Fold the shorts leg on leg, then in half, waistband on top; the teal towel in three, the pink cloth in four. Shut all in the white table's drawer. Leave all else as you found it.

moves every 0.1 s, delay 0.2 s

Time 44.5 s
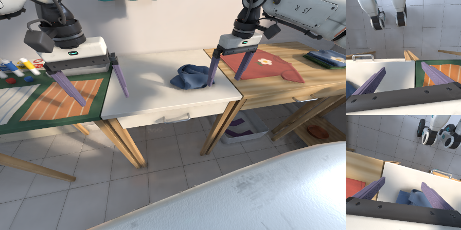C551 R557576359500600500405500469128e609522306 L445569325500600500405500469128e398511267 E482551

hold
E509498
E531493
E564486
E597478
E623472
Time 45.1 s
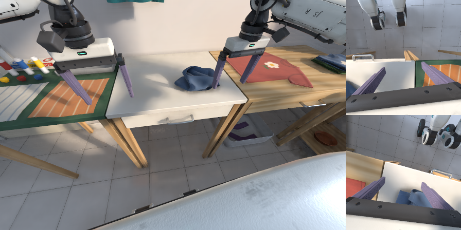C550 R566576355500600500403500476128e614522298 L451570329500600500403500476128e401512274 E486550

E638468
E640468
E628471
E605476
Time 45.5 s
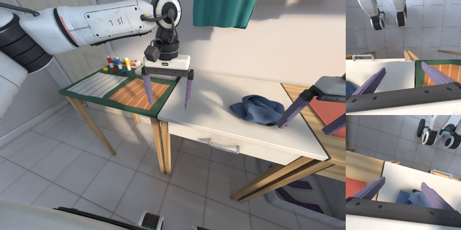C543 R619578304500600500404500528128e631524232 L506572340500600500404500528128e435514317 E516543

E571484
hold
hold
hold
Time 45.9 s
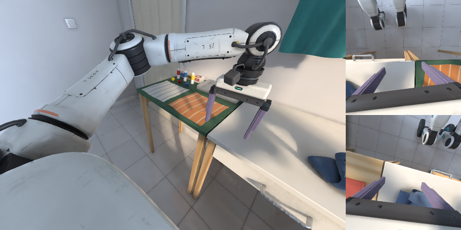C538 R638580247500600500425500566128e619526176 L552574326500600500425500566128e478516336 E541538

hold
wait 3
E494500
E478500
E452500
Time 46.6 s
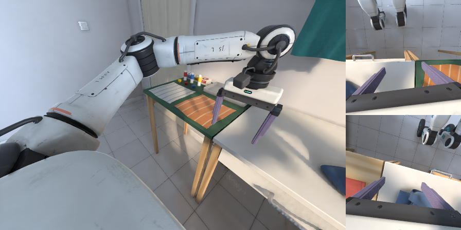C537 R639580243500600500427500568128e617526172 L555574325500600500427500568128e481516337 E543537

E422500
E393500
E369500
E351500
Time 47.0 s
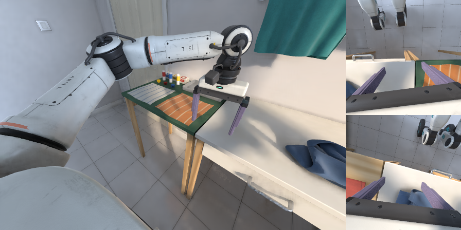C537 R633580273500600500414500550128e628526200 L532574334500600500414500550128e458516330 E530537

E340500
E336500
E339500
E350500
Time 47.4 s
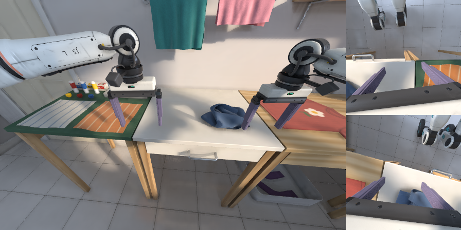C537 R580580344500600500401500488128e621526282 L463574332500600500401500488128e407516283 E493537

E367500
E390500
E419500
E451500
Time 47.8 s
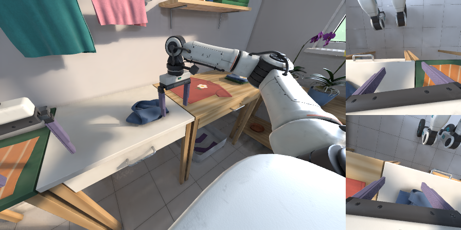C537 R496580368500600500428500431128e566526343 L410574288500600500428500431128e394516215 E456537

hold
hold
hold
hold
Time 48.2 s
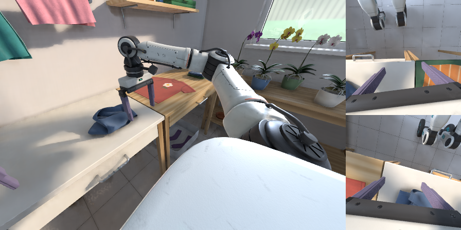C537 R466580364500600500445500416128e539526354 L399574267500600500445500416128e400516192 E443537

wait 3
E513493
E539479
E573461
E604445
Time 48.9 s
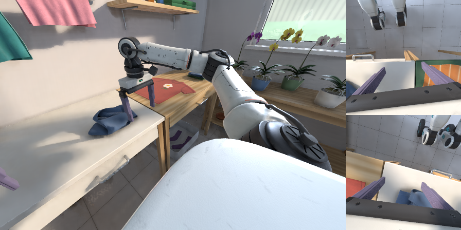C536 R469580364500600500443500418128e542527353 L400574269500600500443500418128e399516194 E444536

E623435
E627433
E614440
E587454
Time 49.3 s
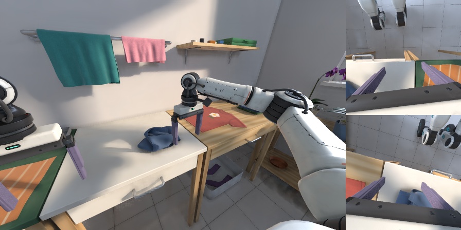C525 R519584366500600500417500444128e584531329 L421578301500600500417500444128e393520232 E465525

E552472
hold
hold
hold
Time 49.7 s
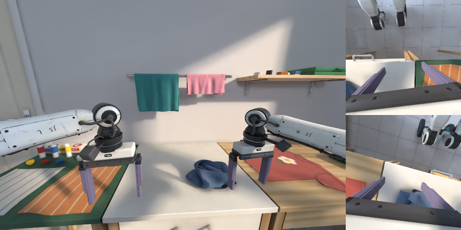C512 R575589345500600500401500484128e618536285 L459583328500600500401500484128e405525277 E490512

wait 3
R500499500 L500499500
R500496500e500496500 L500496500e500496500
R500489500e500489500 L500489500e500489500
R500482500e500482500 L500482500e500482500
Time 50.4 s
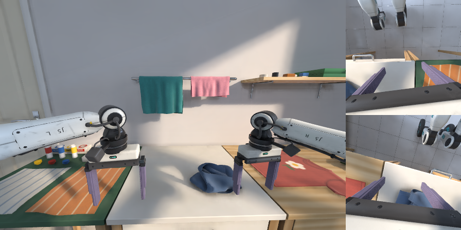C511 R577589344500600500401500486128e619536283 L461583329500600500401500485128e405525279 E491511

R500477500e500479500 L500477500e500478500
R500473500e499477500 L500473500e501476500
R500476500e499478500 L500475500e501478500
R500479500e500480500 L500479500e500480500
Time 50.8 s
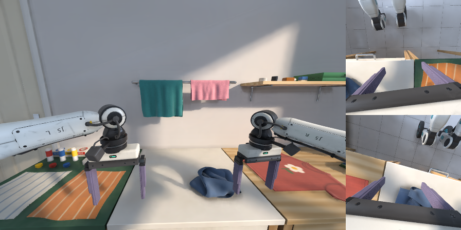C511 R577589344500600500401500486128e619536283 L461582329500600500401500485128e405525279 E491511

R500481500e500480500 L500481500e500480500
R500481500e500480500 L500481500e500480500
R500481500e500480500 L500481500e500481500
R500481500e500481500 L500482500e500481500
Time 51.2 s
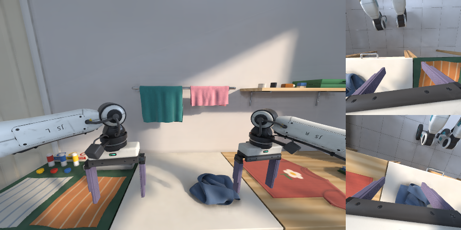C511 R577588344500600500401500486128e619534283 L461581329500600500401500485128e406524279 E491511

R500481500e500482500 L500482500e500481500
R500482500e500481500 L500481500e500481500
R500482500e500481500 L500481500e500481500
R500484500e501482500 L500485500e499483500
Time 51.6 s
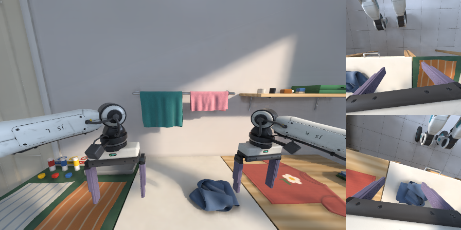C511 R577588344500600500401500486128e619534283 L461581329500600500401500485128e406523279 E491511

R500491500e501486499 L500491500e499487501
hold
hold
hold
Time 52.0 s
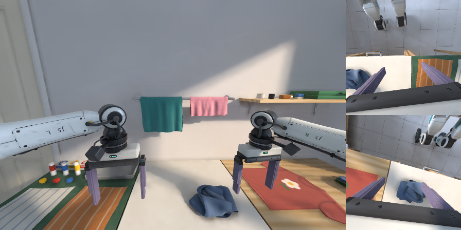C511 R577589344500600500401500486128e619536283 L461583329500600500401500486128e405525279 E491511

hold
hold
R500499500 B500500498
B501500490
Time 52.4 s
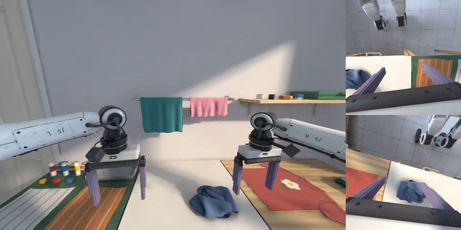C511 R577590344500600500401500486128e619536283 L461583329500600500401500485128e405525279 E491511

B502500477
R501500500 L501500500 B502500464
B503500453
R501500499 B504500444
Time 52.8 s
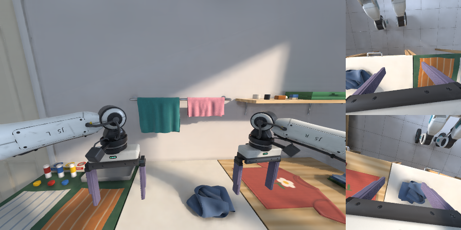C511 R577589344500600500401500486128e619536283 L461583329500600500401500485128e406525279 E491511

R501500499 L501500501 B504500436
B504499430
B505499427
R501500500 B505500425
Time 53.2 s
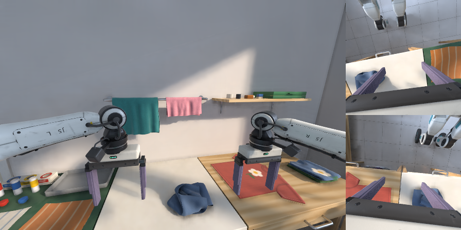C511 R578590343500600500401500486128e620536282 L461583329500600500401500485128e406525279 E491511

L500500500 B505500425
B505500428
B504500433
B504500440
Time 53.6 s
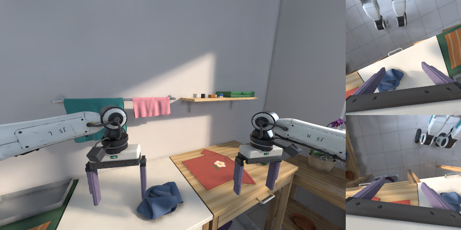C511 R578590343500600500401500486128e620536282 L461583329500600500401500485128e406525279 E491511

B503499449
R499500500 B503499460
L499500500 B502500471
R498500500 B501501483
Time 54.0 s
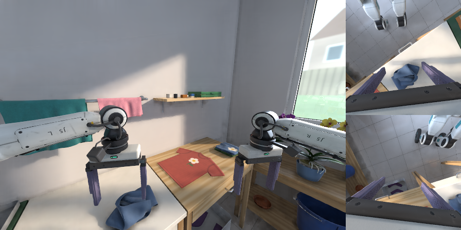C511 R578590343500600500401500486128e620536282 L461583329500600500401500485128e406525279 E491511

R498499501 L498500499 B503500494
B512500500
B527500502
R499502502 B542500501
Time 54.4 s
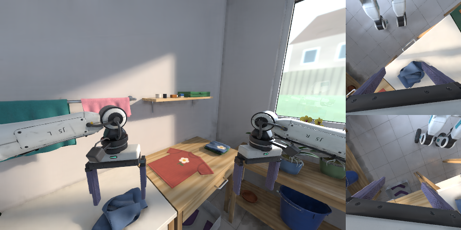C511 R577589344500600500401500486128e619536283 L461583329500600500401500486128e406525279 E491511

B552500500
B554500500
B550500501
B542500501
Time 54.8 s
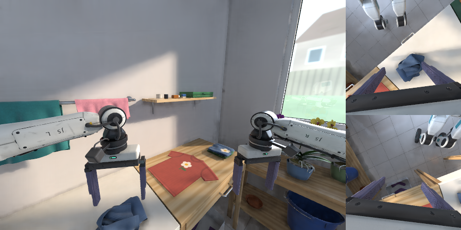C511 R577590344500600500401500486128e619536283 L461583329500600500401500485128e405525279 E491511

L500499499 B528500500
B512500501
B501500506
B499500518
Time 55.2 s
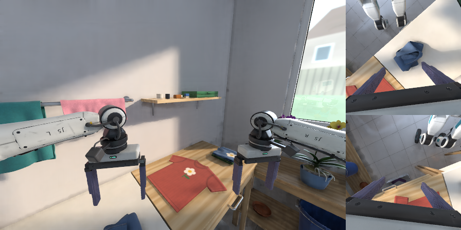C511 R577590343500600500401500486128e619536283 L461583329500600500401500485128e405525279 E491511

B501500532
L498501501 B504500545
R498500501 B505500556
B506500564
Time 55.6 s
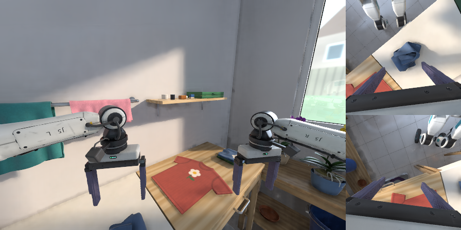C511 R577590344500600500401500486128e619536283 L461583329500600500401500486128e405525279 E491511

L499500500 B506500569
B506501572
R500500500 B506501573
B505500570
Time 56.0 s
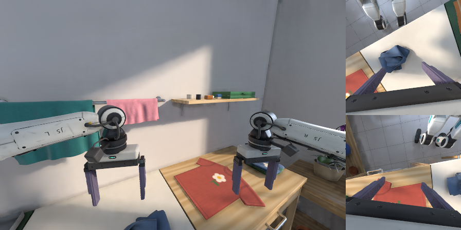C511 R577590344500600500401500486128e619536283 L460583329500600500401500485128e405525278 E491511

B505500564
B504500556
B503500546
L501500500 B502500533
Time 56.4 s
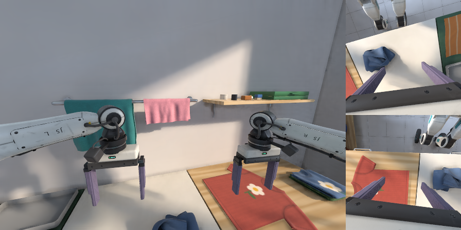C511 R577590344500600500401500486128e619536283 L460583329500600500401500485128e405525278 E491511

B502500519
R502500500
R502500500 L501500500
L501500500
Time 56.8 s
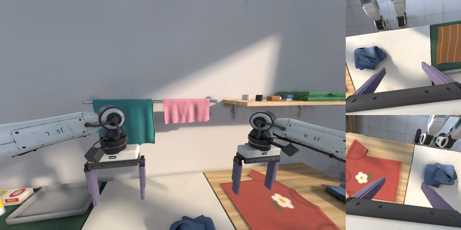C511 R577590344500600500401500486128e619536283 L461583329500600500401500486128e405525279 E491511

hold
hold
L500500500 E501505
E505524
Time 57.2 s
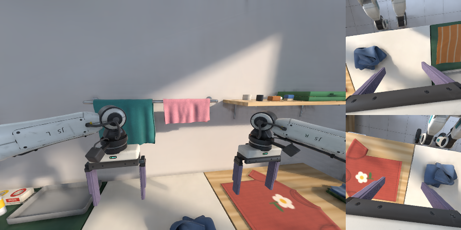C511 R577590344500600500401500486128e619536283 L461583329500600500401500485128e405525279 E491511

E512554
E519587
E523609
E524616
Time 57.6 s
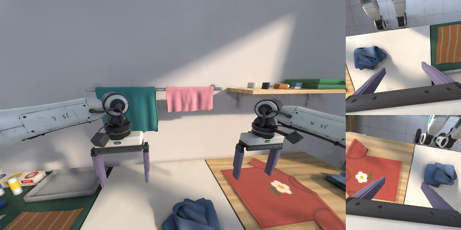C519 R581587342500600500401500488128e621533280 L464580330500600500401500488128e407523282 E493519

E522603
E516574
hold
hold
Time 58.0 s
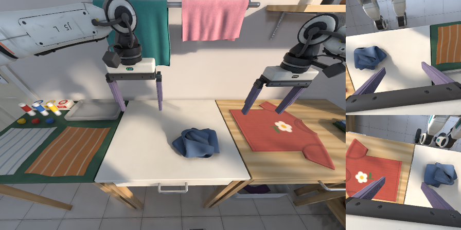C546 R591577337500600500400500498128e625523271 L474571337500600500400500498128e413513294 E499546

hold
hold
hold
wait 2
R490506506
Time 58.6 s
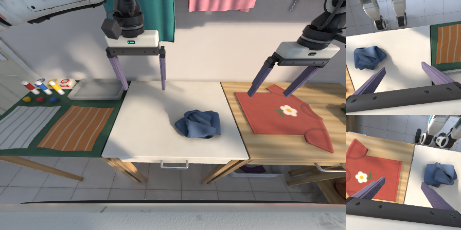C552 R593575336500600500400500500128e626522270 L476569338500600500400500500128e414511297 E500552

R480512512
R476514515
R476513515
R476513515
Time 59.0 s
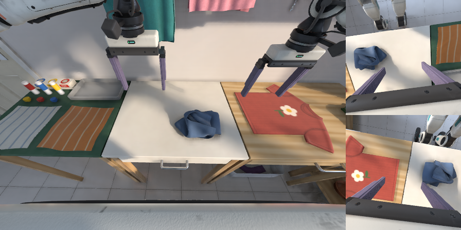C552 R588579339500600500400500500128e624522273 L476569338500600500400500500128e414511297 E500552

R477513515500501500500
R477513515
R476513515
R476513515
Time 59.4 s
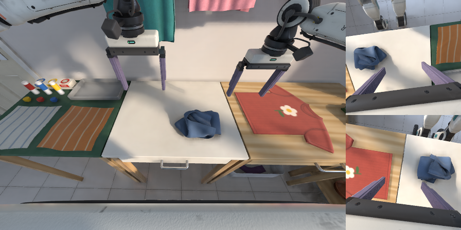C552 R578584346500600499400500501128e617523281 L476569338500600500400500500128e414511297 E500552

R476514514
R476514514
R476513515
R477513515501501500500
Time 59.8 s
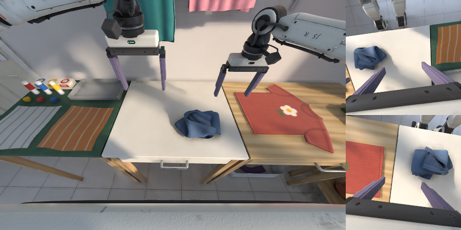C552 R567591353500600499400500501128e609525289 L476569338500600500400500500128e414511297 E500552

R477513515
R476513515
R478512514
R486508508
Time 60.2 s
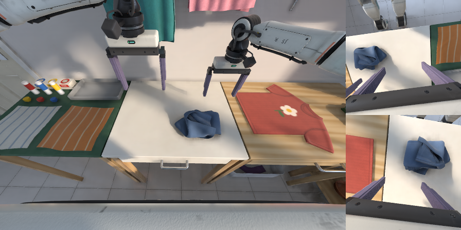C552 R557596359500600500400500502128e599528296 L476569338500600500400500500128e414511297 E500552

hold
hold
hold
hold
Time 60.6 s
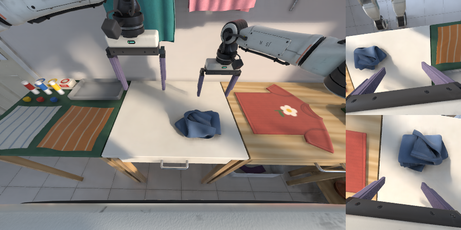C552 R552599362500600500400500502128e592530299 L476569338500600500400500500128e414511297 E500552

hold
R499500500500508500495
R498500499500515500490e499496500
R497500498500518500500
R497499498500518500486
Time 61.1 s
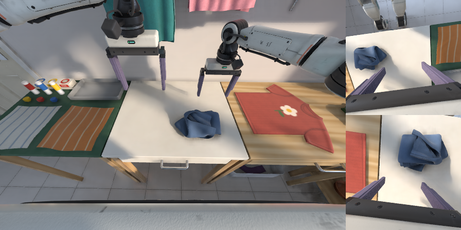C552 R552599362500600500400500507128e593530299 L476569338500600500400500500128e414511297 E500552

R496500498500518500500
R496500498500518500495
R496500498500518500500
R497500498500518500495
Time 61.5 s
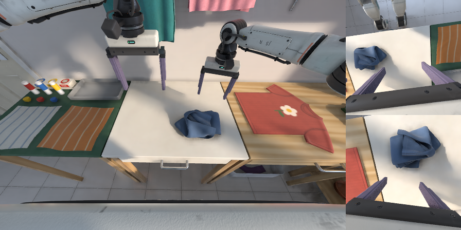C552 R550599361500600500406500534114e592528299 L476569338500600500400500500128e414511297 E500552

R497500498500518500500
R496500498500518501495
R496500498500518501500
R496500498500518500495
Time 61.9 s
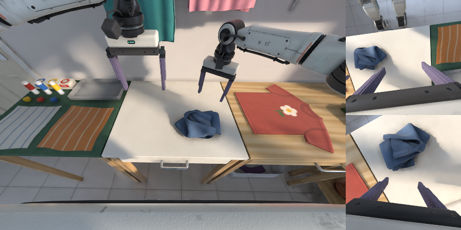C552 R549599360501600500419500559104e592528299 L476569338500600500400500500128e414511297 E500552

R496500497500518500500
R496500497500518500496
R497500498500518500500
R496500498500517500496
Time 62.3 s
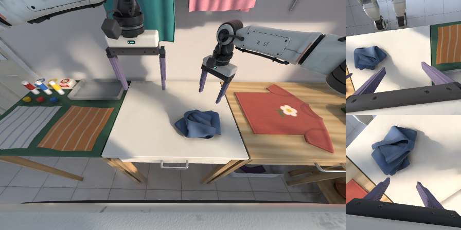C552 R547599359500600500438500579094e592528299 L476569338500600500400500500128e414511297 E500552

R495500498500517500500
R495500498500518500495
R495501497500518500500
R495501497500518500496
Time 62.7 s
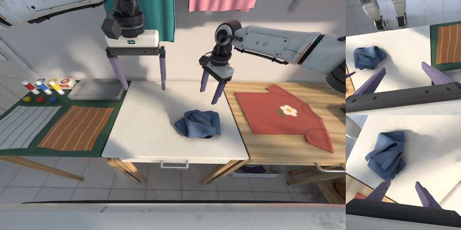C552 R545599358500600500462500592086e591528299 L476569338500600500400500500128e414511297 E500552

R495501497500518500500e499497500
R495501497500518500496e499497500
R494501497500518500500e498496500
R494502497500518500496e498497500
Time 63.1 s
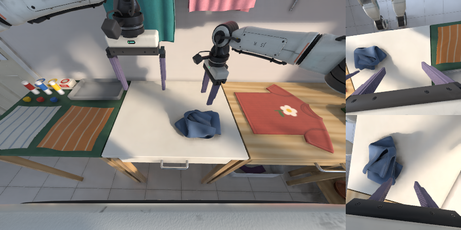C552 R543600357500600500489500599077e591527300 L476569338500600500400500500128e414511297 E500552

R494502497500518500500e499500500
R495502497500518500496
R495502497500517500500
R495502497500517500496
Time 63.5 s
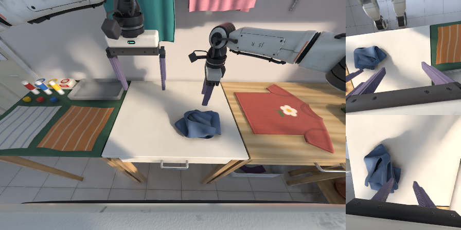C552 R541600356500600500513500599069e590526300 L476569338500600500400500500128e414511297 E500552

R495502497500518500500
R495502497500518500496
R496502498500518501500
R496502498500518501500
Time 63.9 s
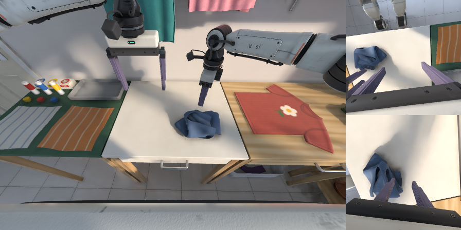C552 R538601355501600500543500590061e589526300 L476569338500600500400500500128e414511297 E500552

R496502498500518500500
R496502498500518500496
R497502498500518500500
R497502498500518500497
